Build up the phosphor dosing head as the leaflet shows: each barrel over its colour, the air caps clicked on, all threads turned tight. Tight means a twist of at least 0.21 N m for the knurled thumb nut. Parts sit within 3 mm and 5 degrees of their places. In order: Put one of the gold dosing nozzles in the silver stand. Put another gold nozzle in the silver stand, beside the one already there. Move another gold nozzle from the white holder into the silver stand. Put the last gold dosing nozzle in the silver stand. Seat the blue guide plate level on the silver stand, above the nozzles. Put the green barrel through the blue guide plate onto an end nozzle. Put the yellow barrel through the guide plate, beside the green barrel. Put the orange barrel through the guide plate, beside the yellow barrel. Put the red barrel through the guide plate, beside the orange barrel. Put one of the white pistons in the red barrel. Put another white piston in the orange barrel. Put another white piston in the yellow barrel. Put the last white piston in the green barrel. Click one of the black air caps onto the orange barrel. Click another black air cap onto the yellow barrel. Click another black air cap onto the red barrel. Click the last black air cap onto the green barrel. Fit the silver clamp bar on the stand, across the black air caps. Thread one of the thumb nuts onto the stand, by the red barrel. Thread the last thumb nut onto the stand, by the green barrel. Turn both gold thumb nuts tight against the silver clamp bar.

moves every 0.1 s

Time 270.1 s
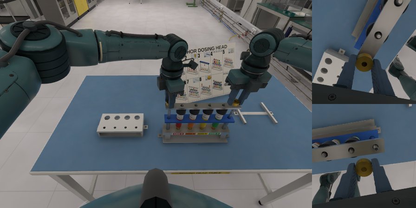C545 R573595350500600500600500506027e616543289 L513601354500600500526500404027e449532317 E500545

R521494518501506500500e499494502
R512503511501504499500
R505507506500503499500
R502506502
hold
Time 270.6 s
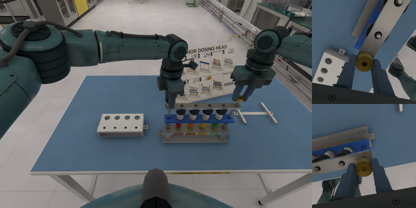C545 R578596354500600500600500500027e615542289 L513602354500600500526500404027e449532317 E500545

hold
hold
R500502500500492500500
R500503500500483500500
R500505500500475500500
R501506500500473500500
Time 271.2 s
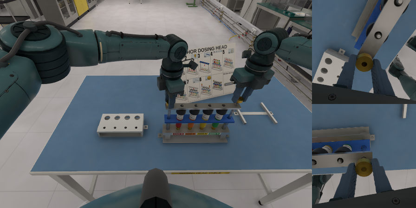C545 R578598354500600500598500522027e615543289 L513602354500600500526500404027e449532317 E500545

R501508500500481500500
R500509501500492501500
R500509501500498501500
R500507500
R500504500
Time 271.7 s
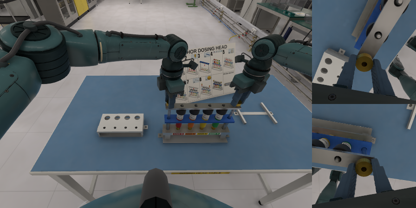C545 R578601354500600500592500539027e616545289 L513602354500600500526500404027e449532317 E500545

hold
hold
R500502500500523500500 L500502500500523500500
R500501500500547500500e501498499 L500501500501547500500
R500501500500558500500 L500501500501558501500
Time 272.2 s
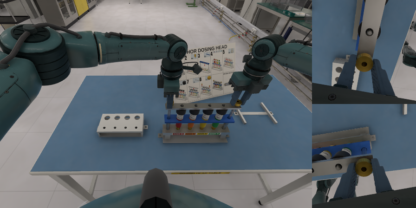C545 R578601354500600500600500497027e616544289 L513602354501600500484500401027e448533317 E500545

R500501500499558500500 L500501500501558501500e499503500
R500501500499558500500 L500501500501559501500
R500501500500558500500 L500501500501559501500
R500501500500558500500e500499500 L500501499500559501500e500504500
R500501500499558500500 L500501499500558501500
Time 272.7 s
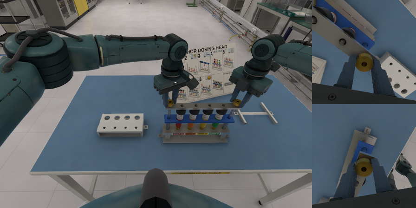C545 R578601354500600500546500411027e616544289 L513602354500600500406500465027e448535317 E500545

R500501500499558500500 L500501499501559501500
R500501500500558500500 L500501499500559501500e500504500
R500501500500558500500 L499501498500559501500
R500501500500558501500e500499501 L499501498500558501500e499501500
R500501500500558500500 L499501498500559501500
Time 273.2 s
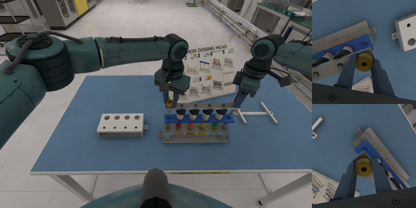C545 R578601354500600501445500417027e615545289 L514602354501600500423501564027e448537317 E500545

R500501500499558500500 L499501498501559501500
R500501500499557501500 L498501498501558501500e500501501
R500501500500557501500 L498501499501558502500
R500501500500558500500e500500500 L498501499501559502500
R500501500499558500500 L498501499501559502500
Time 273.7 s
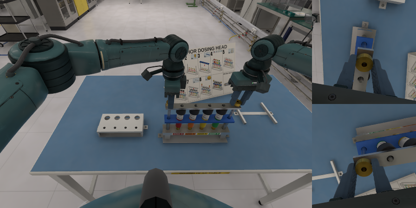C545 R578602354500600500400500507027e615546289 L514602354501600500519500598027e448538317 E500545

R500501500499558501500 L498501499501559501500
R500501500500558501500e500500500 L498501499501558501500e498501499
R500501500500558500500 L498501499501558501500
R500501500500557500500 L498501500501559501500
R500501500500557500500 L498501500501559501500e499500500
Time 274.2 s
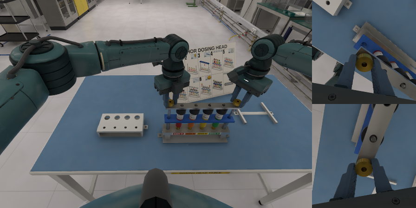C545 R578601354500600500456500590027e615545289 L514602353500600499595500532027e448539317 E500545

R500501500500558501500 L498501500501558501500
R500501500500558501500e501498499 L498501500501558500500
R500501500500558500500 L498501500501558500500
R500501500500558500500 L498501500501558501500
R500501500499554500500e500502500 L498501501501554501500e499501500
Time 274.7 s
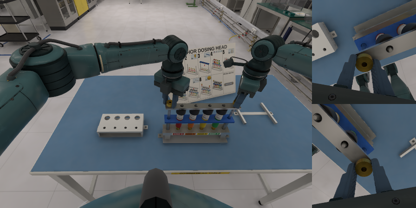C545 R578602354500600500557500582027e616546289 L513602353500600500574500433027e447540317 E500545

R500501500499534500500 L499501500500534501500
R500501500500513500500 L499501500500513501500
hold
hold
R500501500500500500510 L499501500500500500510
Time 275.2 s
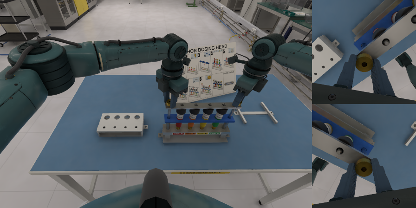C545 R578601354500600500572500569028e615545289 L513601354500600500559500419027e447540317 E500545

R500501500500500500508 L499501500500499500508
hold
hold
R500499500500496500500 L501499500500497500500
R500499501500476500500 L501499500500477500500
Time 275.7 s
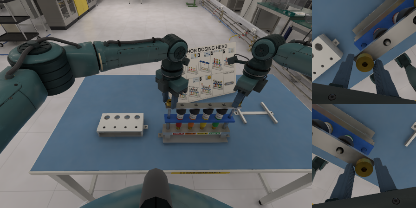C545 R578601354500600500568500573035e616545289 L513601354500600500564500423035e447540317 E500545

R500498501500455500500 L501498501500455500500e502498500
R500499500500445500500 L501499500499444500500
R500500500500443500500 L501500500499443499500e501497500
R500500500500442500500 L500501500499443499500
R499500500501442500500 L500499501500442500500
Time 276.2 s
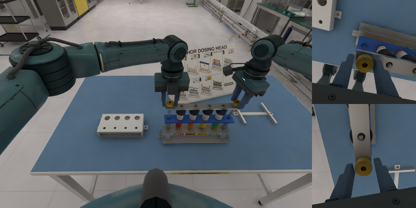C545 R578602354500600500474500597035e615546289 L513602354500600500599500513035e447540317 E500545

R499500500501442500500 L500500500499442500500e500497499
R500500500500442500500e501497499 L500500500499442500500
R501500500500442500500 L500500500499442500500
R500499500500443499500 L500500500500442499500
R500500500500443499500 L500500500500442499500e499496500
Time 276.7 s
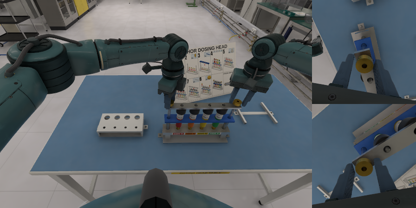C545 R578601354500600500407500535035e615545289 L513601354500600500547500588035e447538317 E500545

R500500500500442500500 L500500500499443500500
R500500500500442500500e500497500 L500500500499443500500
R500500500501442500500 L500500500499442499500
R500500500501442500500 L500500500500442499500
R500501500500442500500 L500500500499442500500e501496499
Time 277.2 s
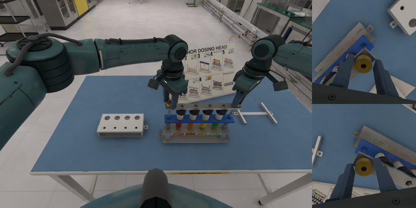C545 R578602354500600500431500428035e616545289 L513602354500600500438500578035e448538317 E500545

R500500500500443500500 L500500500499443500500
R500500500500443500500e500498500 L500500500499442499500
R500500500501442499500 L499500500500442499500
R500500500501442499500 L499500500500442500500
R500500500500442500500e500498500 L500500500499443500500e501496499
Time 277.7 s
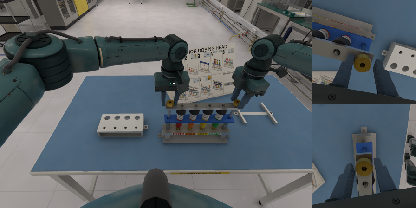C545 R578601354500600500528500404035e615545289 L513602354500600500401500484035e448536317 E500545

R501500500500442500500 L501500500499443499500
R500500500501442500500 L501499500500442499500
R499500500501443500500 L500500500499442499500e500494499
R500500500500443500500 L499500500499442499500
R500500500500442500500e500498500 L500500500499442500500
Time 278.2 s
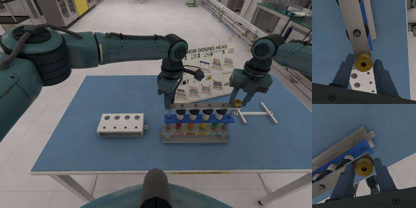C545 R578601354500600500597500477035e615545289 L513602354500600500465500406035e448533317 E500545

R500500500500442500500 L500500500499443500500
R500499500501446500465 L500500500500446500465
R500500500501466500500 L500500500500466500500
R500500500500487500500 L500500500500487500500
hold
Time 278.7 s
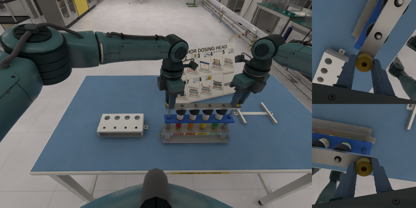C545 R578601354500600500592500539027e616545289 L513602354500600500527500404027e449533317 E500545

R500500500500504500500 L500500500500504500500
R500500500500524500500e500497500 L500500500500524500500e501499500
R500500500500545500500 L500500500501545500500
R500500500500555500500 L500500500501555500500
R500500500500557500500 L500500499501557500500e498504501
